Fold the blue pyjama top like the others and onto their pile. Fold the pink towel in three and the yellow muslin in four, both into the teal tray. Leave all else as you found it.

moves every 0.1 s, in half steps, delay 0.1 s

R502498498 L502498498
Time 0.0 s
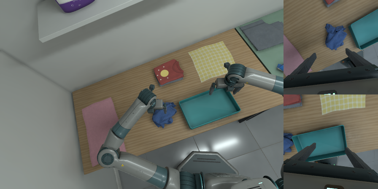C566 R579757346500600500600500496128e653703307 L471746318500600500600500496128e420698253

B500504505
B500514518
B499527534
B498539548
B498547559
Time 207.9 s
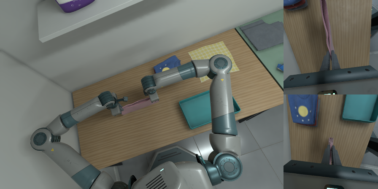C566 R471748344496599510530511405007e557680349 L416748327497599510530510405008e350670269

hold
hold
hold
hold
hold
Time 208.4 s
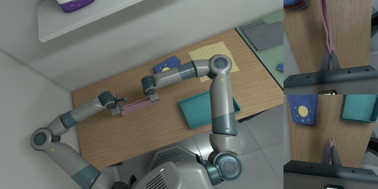C566 R471748344496599510530511405007e557680349 L416748327497599510530511405008e350670269

hold
hold
hold
hold
hold
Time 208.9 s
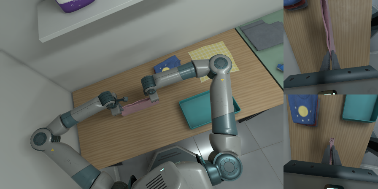C566 R471748344496599510530511405007e557680349 L416748327497599510530511405008e350670269

hold
hold
hold
hold
hold
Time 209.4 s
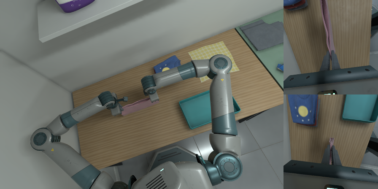C566 R471748344496599510530511405007e557680349 L416748327497599510530510405008e350670269

hold
hold
hold
B500497500
B499490500
B497480500
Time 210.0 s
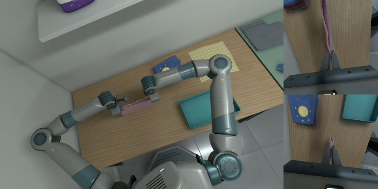C566 R472748344497599510530511405007e559680350 L417748327497599510530510405008e352670270

B495472501
B494464501
B494456500
L502498498 B493450501
B492445501
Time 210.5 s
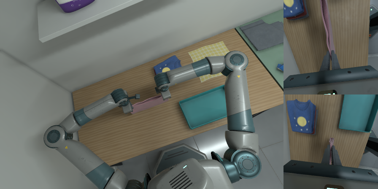C566 R493748347496599510531511405007e580680353 L438748330497599510530511405008e373670273

B491440501
B491436501
B490434501
B490432501
B490431501
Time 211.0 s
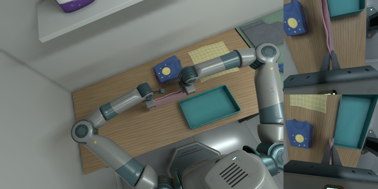C566 R528748353496599510531511406007e614680359 L473748335497599510531511405008e408670278

B490432501
B490435501
B491438501
B492442501
B492447500
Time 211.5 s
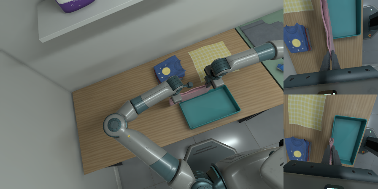C566 R563748359496599510531511406007e649680365 L508748341497599510531511405008e443670283

B493453500
B494460501
B495468501
B496476500
B498484500
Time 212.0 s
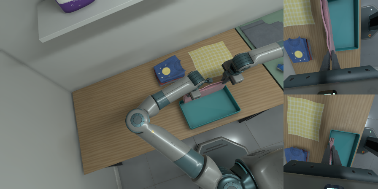C566 R584748362496599510531511406007e669680368 L529748344497599510531511406008e464670286

B499493500
hold
hold
hold
hold
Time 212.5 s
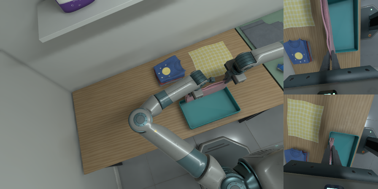C566 R584748362496599510531511406007e671680369 L530748344497599510531510406008e465670286

hold
hold
hold
hold
hold
hold
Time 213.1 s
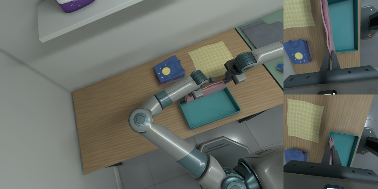C566 R585748362496599510531511406007e671680369 L530748344497599510531510406008e465670286

hold
R500522498 L500522500
R500544500 L500544500
R500564500 L498564502
R500570502 L498570502
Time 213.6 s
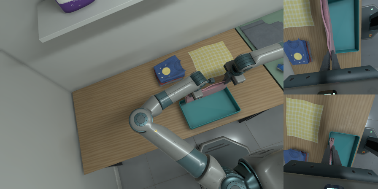C566 R584753363496599510531511406007e671683369 L530753345497599510531510406008e465673287

R500572500 L498572502
R500570498 L498570500
R504556488502500500500 L502556488
R509540474 L509538476502500500500e496520500
R513526460504500502500 L513528460504500502500e492510494
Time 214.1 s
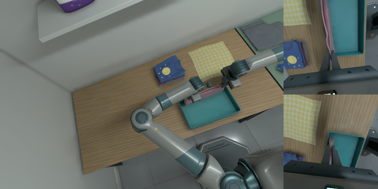C566 R584766362497599511531511406007e670691370 L530766344497599510531510406008e465681289

R517522450 L517522450
R520526443504500502500 L520526443504500502500
R522532439 L522530439504500502500
R522538437504500500500 L522538437504500502500
R522542437504500500500e490528500 L522542437
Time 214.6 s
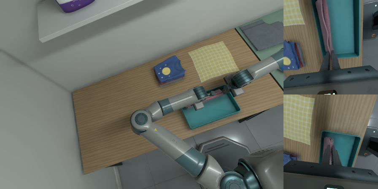C566 R588772351495599513531514406007e670695370 L533772333495599513531514406008e463683287

R522548437e490534500 L522548437504500500500
R522552439504500502500e488538498 L520552439504500500500
R520556441 L520556441504500502500
R520558445504500502500 L520558445
R517558450 L517558448504502502500
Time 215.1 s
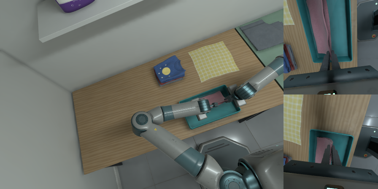C566 R592783339494599516531517406007e668703369 L537783322495599516531517406008e463692288

R517560454504502500500 L515560454
R513558460 L513558462504500502500
R511554468504502500500 L511554468504500502500
R509548476504500502500 L509548476e506544504
R507540482 L507540482504500500500e502532500
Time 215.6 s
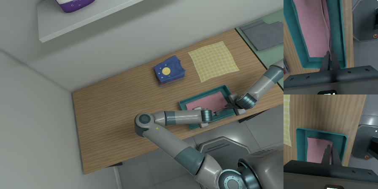C566 R594795332494598519530520407007e665714368 L539794315494598519530520407008e464703289

R504526490 L504526488
R504514494
hold
hold
L502502500
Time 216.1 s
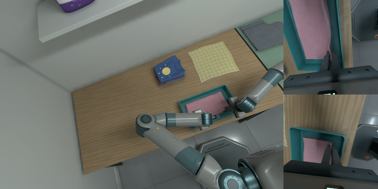C566 R594798331493598520530521407007e665717367 L539798313494598520530521407008e464705289

hold
R502500500500500500506 L500500500500500500505
R502498502 L500498500
R500496502500500500512 L500496502500500500514
R500494504 L500494502
R500490502 L500490504
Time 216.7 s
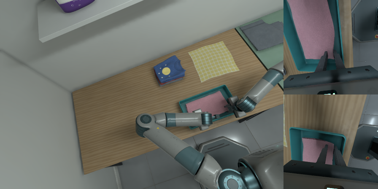C566 R594798331493598519530520407026e666717368 L539798314494598520530521407026e464705289

R500474500494500498500 L500474500492500500500
R502456496486500496500e508454508 L502456498486500498500
R502442498482500493500e510446508 L502442500482500495500
R500438502480500493503e516446508 L502438502480500493500
R498438504480500493500e516452506 L500438504480500493500
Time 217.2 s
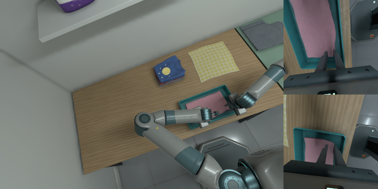C566 R594790332496599512531512406029e667709369 L539790314496599512530512406026e464697289

R498442506482500495500e516456504 L500442506482500493500
R500456504 L500456504
hold
hold
R500496498498500500500
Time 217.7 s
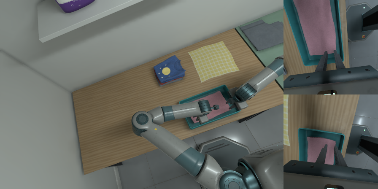C566 R594782333498600504531504405029e669703369 L539782315499600504530504405026e463690288

hold
hold
hold
hold
B503498499
B512491496
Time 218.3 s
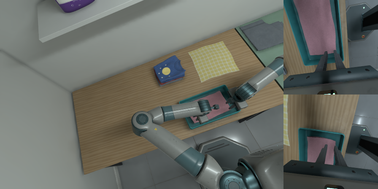C566 R594782333498600503531503405029e669703370 L539782315499600504531504405026e463690288

B524483492
L506500508498500500500 B535475489
B542470487
B544468486
B541470487
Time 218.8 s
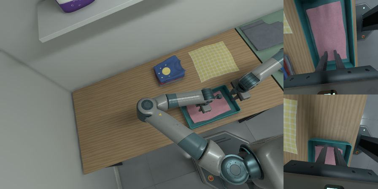C566 R604783354499600503527503404029e683703389 L549782338499600503527503404026e473690317

B534474489
B524482492
B511491496
hold
hold
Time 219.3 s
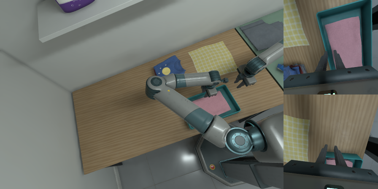C566 R614783370498600503524503403029e691703401 L558782356499600503524503403026e480690333

hold
hold
hold
hold
L502498496
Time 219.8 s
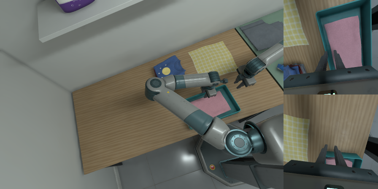C566 R613783369499600503524503403029e691703400 L558782355499600503524503403026e480690333

hold
hold
hold
R513500530 L507498528
R524500561502500500497 L514498556
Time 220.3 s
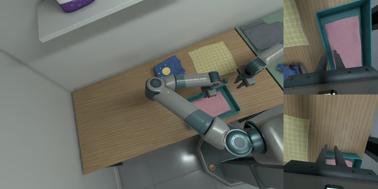C566 R613782369499600503524503403029e692703400 L558782355499600503524504403026e480690333

R534500585 L520498577502500500500
R535500591 L522498583
R534500587 L520498581504500502500
R530502579504500500500 L518500575
R528506571 L514504566
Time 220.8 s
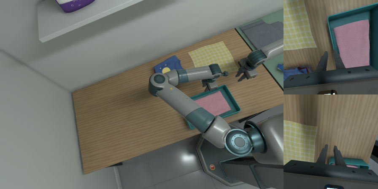C566 R619783385499600503524504403026e703702398 L561782370499600504524504403026e486690340

R526510567 L512510562
R524520563 L512518558e529510529
R522528559 L512528556
R523538553 L513538552
R521544549 L511548548
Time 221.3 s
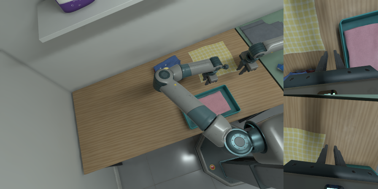C566 R624786398499600505524505403026e709703397 L564786383498600504524505403026e492692346

R517550542 L509554542
R515552536 L507556536
R511540524 L505542524
hold
hold
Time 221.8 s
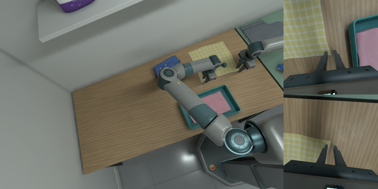C566 R627796406499600505524505403026e710708396 L565796390498600504524505403026e497699349

R500500500
hold
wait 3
R498496498
hold
hold
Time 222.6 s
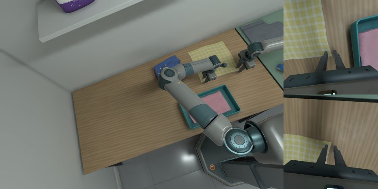C566 R627796406499600505524505403026e710708396 L565796391498600505524505403026e497699349

hold
R500510504 L494510500
R498522508 L488522502
R498530508 L488528502
R498528504 L492526502
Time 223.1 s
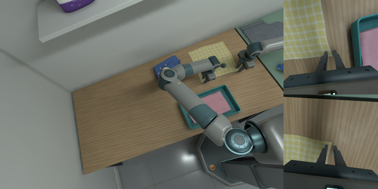C566 R627799407499600505524505403026e710709396 L564799391498600505524505403026e496701349

R500522500 L496522500
R500516498500500502496 L500516498500500500495
R500508500 L500510500
R500504502500500500497 L500504502500500500496
R500502504
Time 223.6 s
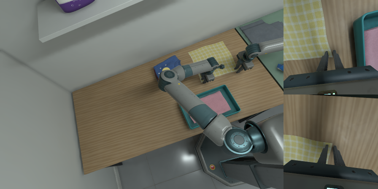C566 R627802408498600505524505403019e709711395 L564802391498600505524505403018e497703349

R498502504500500500496 L498502504500500500497
R498500506 L498502506
R498500506500500500497 L498502508502500500496
R498500506
R498500504500500500494 L498502506502500500494
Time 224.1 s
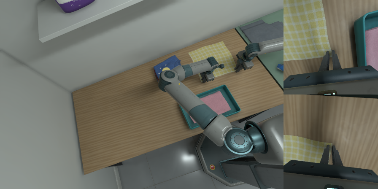C566 R627802409498600505524505403012e709711396 L563802392499600505524505403012e497703349

R498500506502500500494 L498502506500500500494
R498500508 L496502508500500500495
hold
L498502504
hold
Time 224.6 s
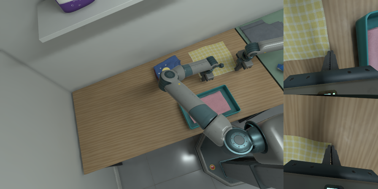C566 R626802410498600505524505403004e708711396 L563802394499600505524505403001e497703349

hold
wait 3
R502492492 L500492492
R502484488 L502484486
R505476482500500500495 L505476482
R505472480 L505472480
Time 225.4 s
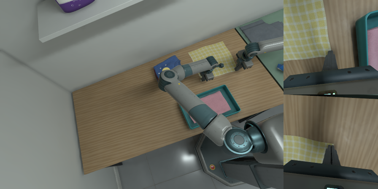C566 R627801409498600505524506403001e709711396 L563801393499600505524505403000e496702348

R504478484 L502478484
L502488490
hold
hold
R498502506498500500514 L500502506498500500514
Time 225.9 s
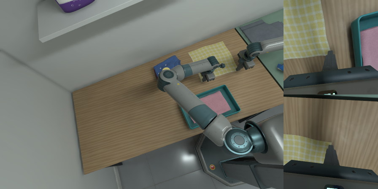C566 R627798407498600505524506403000e710709396 L564798391499600505524505403000e495701348

R498504512494500498528 L498504514494500498528
R495508518492500498500 L497508520492500498500
R495510518490500498500 L495508522492500498500
R498512514 L498512516
R498512506 L498512508
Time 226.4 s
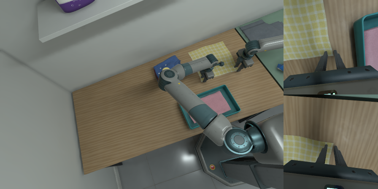C566 R626800410500600501524501403028e708710396 L563800394500600501524501403028e497702349

R500514502 L500514502
R500514500500500500496 L500514500500500500496
L500510500
R500504502500500500496 L500506502500500500496
R500502504 L498502504
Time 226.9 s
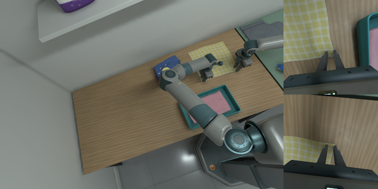C566 R626802411500600500524500403020e707712396 L563802395500600500524500403020e498704350

R500502504500500500496 L498502504500500500496
R498502506 L498502506
R498502506500500500496 L498502504500500500495
L498502506
R500502504500500500494 L498502504500500500494
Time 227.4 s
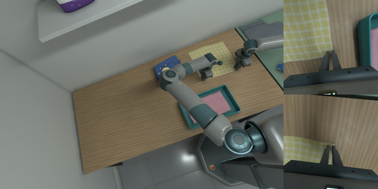C566 R626802412500600500524500403012e706712396 L563802396500600500524500403012e498704350

R500502506500500500494 L498502506500500500494
R500502508500500500495 L498502508
hold
R500502504
R500502502
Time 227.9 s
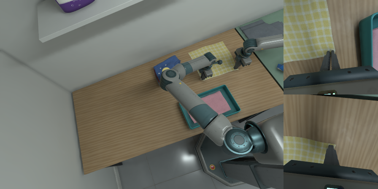C566 R626802414500600499524499403000e706712396 L563802398500600500524499403007e499704350

hold
hold
hold
R500492500
R500484500502500498520
R500482498
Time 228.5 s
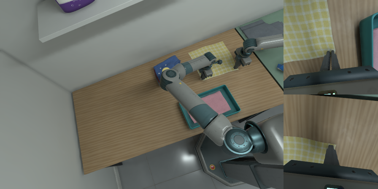C566 R626802414500600499524500403012e706711396 L563802398500600499524499403007e499704350

R500486496502500500527
hold
R500498496
R500504498
R500508498
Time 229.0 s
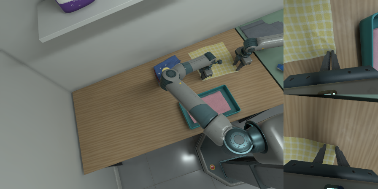C566 R626800414500600500524500403039e706711396 L563802398500600500524500403007e499704350

R500512498
R500512498500500500496
R500510500
R500504502500500500495
R498502504
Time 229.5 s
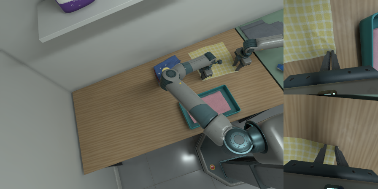C566 R626802414500600500524500403031e706712396 L562802398500600500524500403007e499704350

R498502506500500500495
R498502506
R500502506500500500495
R500502506
R498502506500500500495
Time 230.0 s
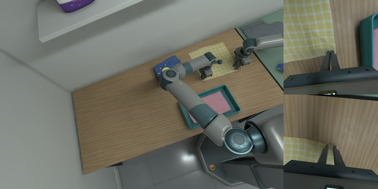C566 R625802415500600500524500403021e705712397 L562802398500600500524500403007e499704350

R498502506
R498502506500500500495
R498502506
R500502506500500500494
R498502508500500500494
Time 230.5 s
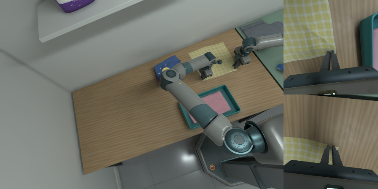C566 R625802417500600500524500403002e705712397 L562802398500600500524500403007e499704350

R498502508
hold
R500502504
hold
hold
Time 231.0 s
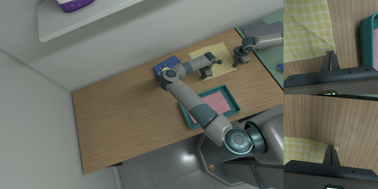C566 R624802418500600500524500403001e704712397 L562802398500600500524500403007e499704350

hold
R502492498
R502482498502500500523
R500478492
R498478488500500500532
R499482482
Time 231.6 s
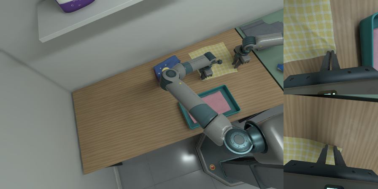C566 R625800417500600500525500403039e705710397 L562802398500600499524499403007e499704350

R499484482
R498490486
hold
hold
R500498496
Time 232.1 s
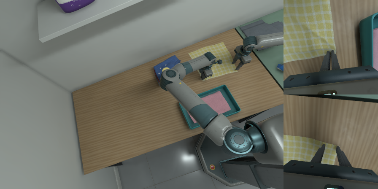C566 R624798415500600500524500403048e705710397 L562802398500600500524500403007e499704350

hold
hold
R498504496502504498500
R494508492502508498500
R490514488500510498500
R490514488500510500500
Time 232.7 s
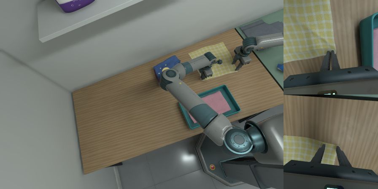C566 R624799414500600500521500402048e704710397 L562802398500600500524500403007e499704350

R492514492
R496514496
R498514498
R500512498
R500508498
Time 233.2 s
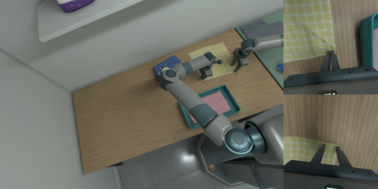C566 R623802413500600500519500402048e703712397 L562802398500600500524500403007e499704350

hold
R500504498500500500496
hold
hold
hold
R500504498502500500497
